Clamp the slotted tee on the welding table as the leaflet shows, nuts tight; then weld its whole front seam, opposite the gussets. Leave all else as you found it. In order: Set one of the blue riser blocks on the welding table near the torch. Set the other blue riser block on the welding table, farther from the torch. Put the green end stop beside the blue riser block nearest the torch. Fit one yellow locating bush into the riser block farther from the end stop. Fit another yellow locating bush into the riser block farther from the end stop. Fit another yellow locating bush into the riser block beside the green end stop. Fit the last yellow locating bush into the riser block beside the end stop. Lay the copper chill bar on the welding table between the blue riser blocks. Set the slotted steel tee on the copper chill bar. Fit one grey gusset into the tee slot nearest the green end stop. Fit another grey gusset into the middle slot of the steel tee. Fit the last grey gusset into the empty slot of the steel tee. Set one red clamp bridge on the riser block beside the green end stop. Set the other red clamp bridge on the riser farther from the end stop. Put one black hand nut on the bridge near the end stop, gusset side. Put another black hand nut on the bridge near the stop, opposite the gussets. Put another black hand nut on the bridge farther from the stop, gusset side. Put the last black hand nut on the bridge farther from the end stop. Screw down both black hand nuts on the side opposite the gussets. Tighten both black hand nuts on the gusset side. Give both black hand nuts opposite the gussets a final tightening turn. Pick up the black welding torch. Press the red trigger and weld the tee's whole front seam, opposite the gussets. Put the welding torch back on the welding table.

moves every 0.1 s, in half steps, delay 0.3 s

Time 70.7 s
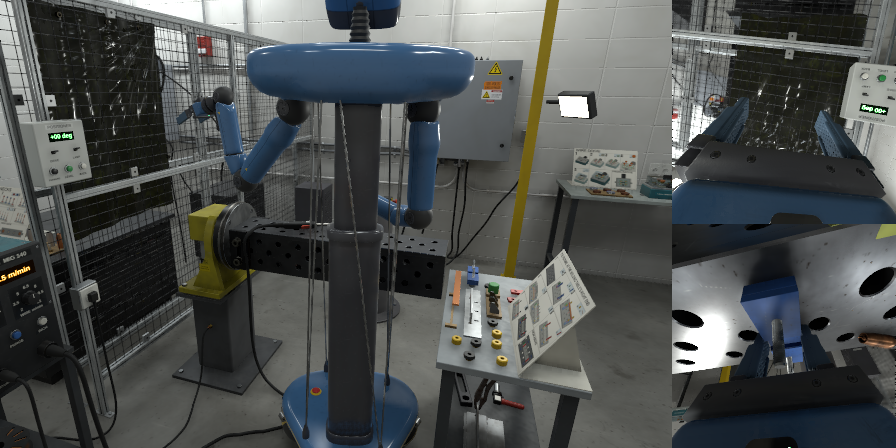C518 R533659680514589544405500531045e571607589 L346533670424542549446500416094e410584629

R501502498
R501500498500500500511
R502478500
R500448502
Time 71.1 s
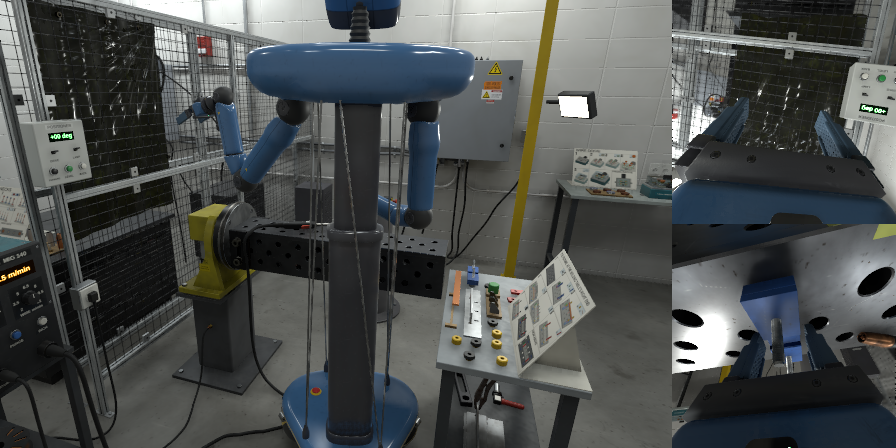C518 R533659680514589544405500531056e571607589 L346533670424542549446500416094e410584629

R518426514495502497500
R546418527492504494500
R574428532488506493500
R597444531483506492500
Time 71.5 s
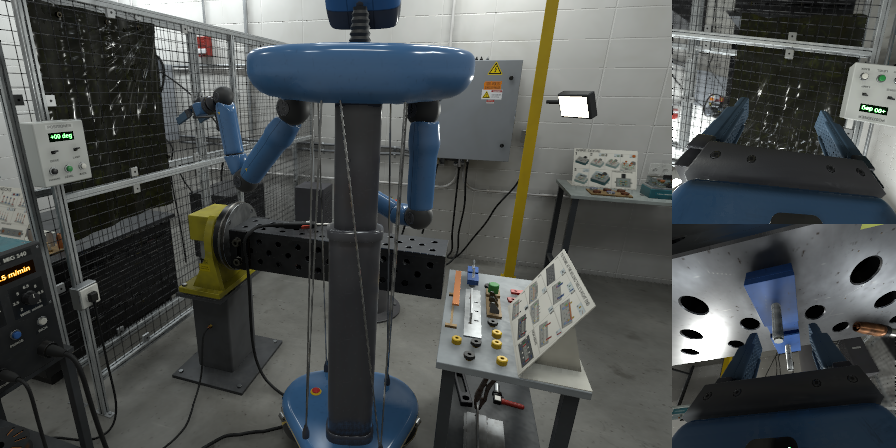C518 R533651680514589543405500531067e571607589 L346533670424542549446500416094e410584629

R610458527482504494500
R617470521482504494500
R620480510483504496500
R621486504481504499500
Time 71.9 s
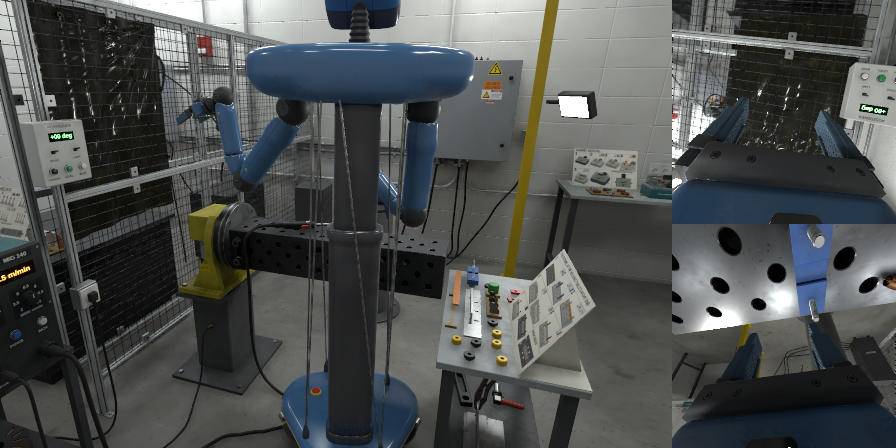C518 R550637687520592533406508534067e567607595 L346533670424542549446500416094e410584629

R621490496481502499500
R621496489484502500500
R622502483486502502500
R620506475486500503500
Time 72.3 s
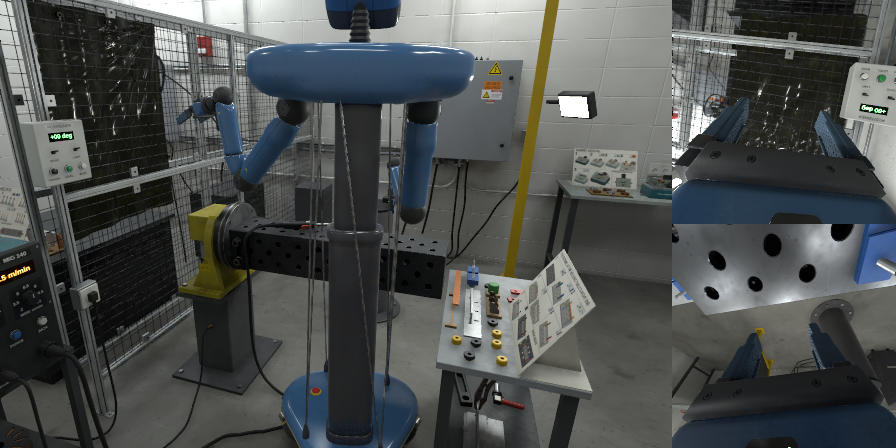C518 R576633689521596520407513534067e567606602 L346533670424542549446500416094e410584629

R617510466487500505500
R616514460487500507500
R610522453489498507500
R604526448491498506500
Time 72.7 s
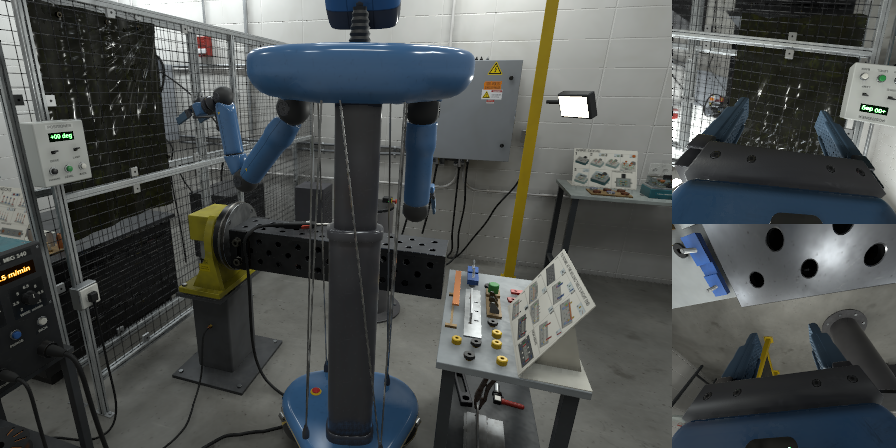C518 R599633685519598511407514533067e571606607 L346533670424542549446500416094e410584629

R601534443492500508500
R596542438494500510500
R586552434496500509500
R578562432498500507500
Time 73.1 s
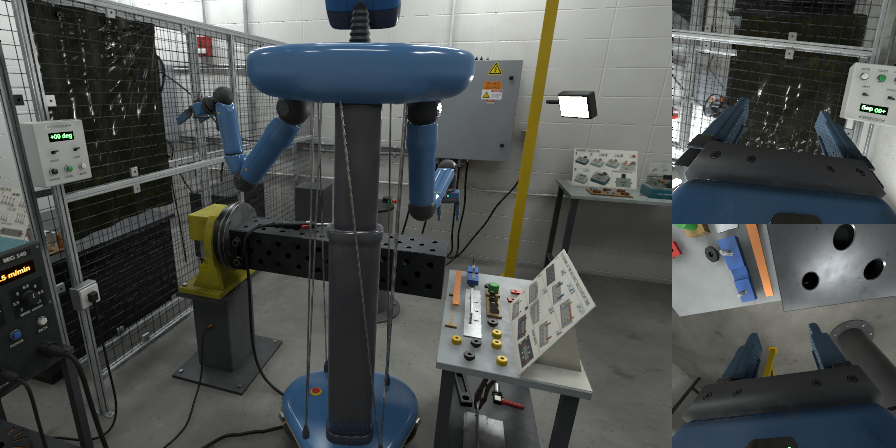C518 R626638674511599503405510531067e577605608 L346533670424542549446500416094e410584629

R565576432500500506500
R549588436500500506500
R529596445499500504500
R509598454501502504500
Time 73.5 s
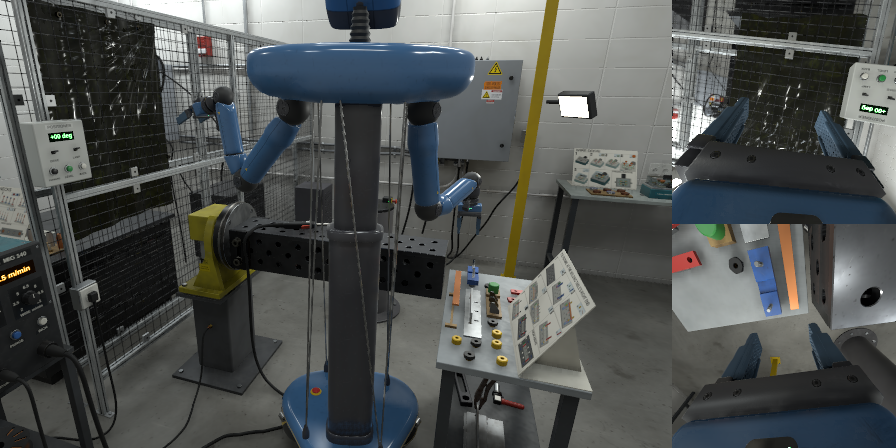C518 R644650660504600501405504530067e583604607 L346533670424542549446500416094e410584629

R495588466
R490568478
R491542488
hold
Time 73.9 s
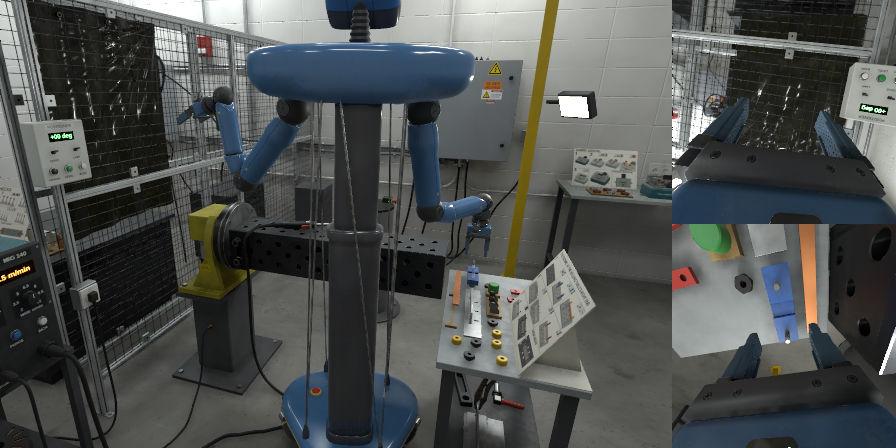C518 R649671649499600501405499531067e584605604 L346533670424542549446500416094e410584629

hold
hold
hold
hold
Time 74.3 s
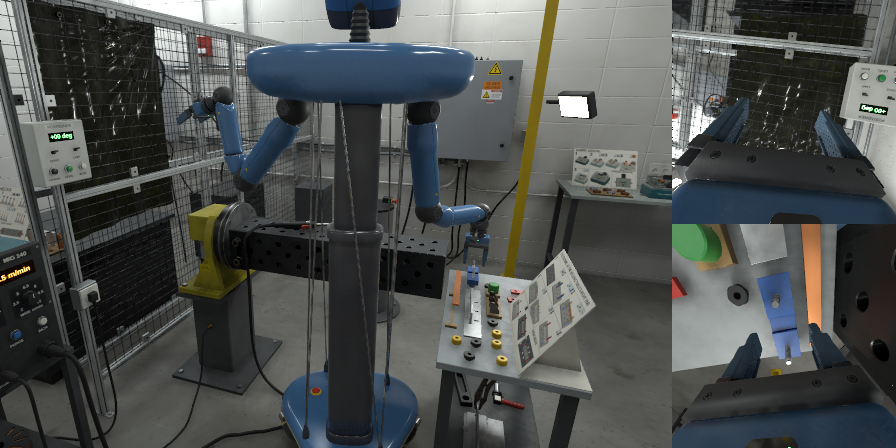C518 R647678647500600501405500531067e582605602 L346533670424542549446500416094e410584629

R502500500
R502502500
R502502500
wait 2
R500522498498498500500
R500546498
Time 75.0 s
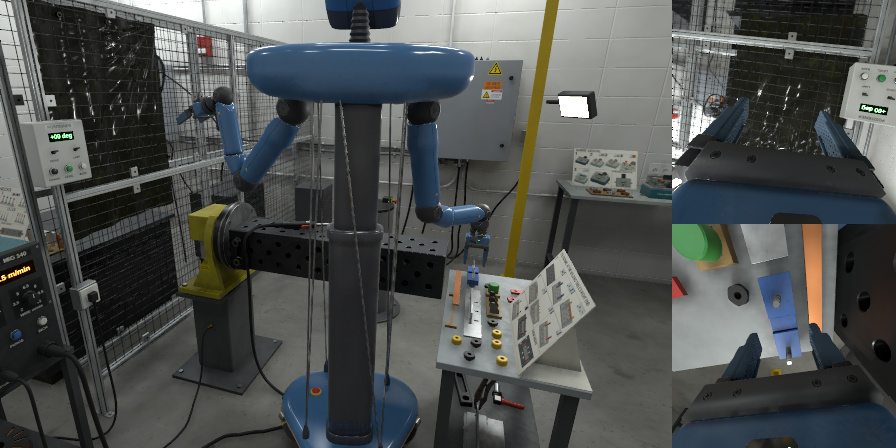C518 R647679647500600501405500531067e582605602 L346533670424542549446500416094e410584629

R500554500
R500548502
R500538500
R500528498
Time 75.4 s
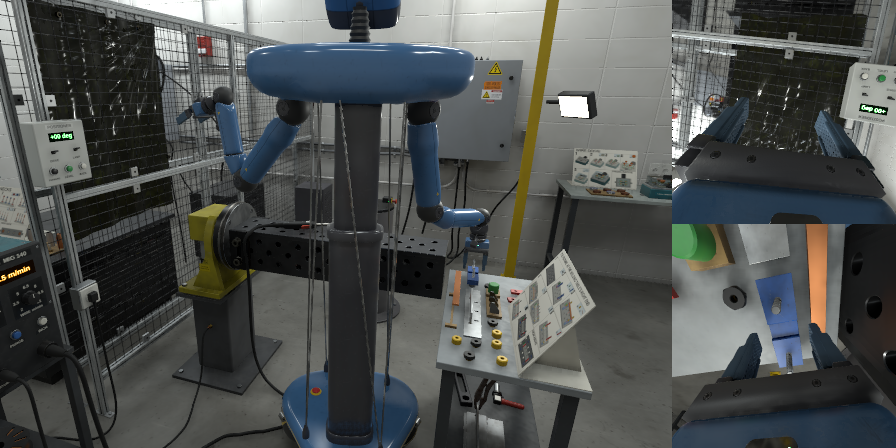C518 R647684647500600500405500530067e584605603 L346533670424542549446500416094e410584629

R500514500
hold
hold
R500498500498500500460
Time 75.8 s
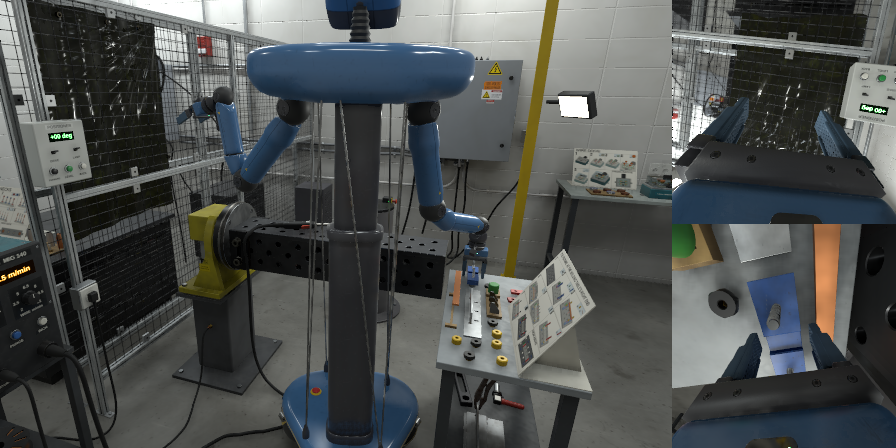C518 R647693647500600500405500530067e586604605 L346533670424542549446500416094e410584629

R500500500498500500460
R500500500500500500460
R500500498500500500460
R500498498500500500460
R500498500500500500490
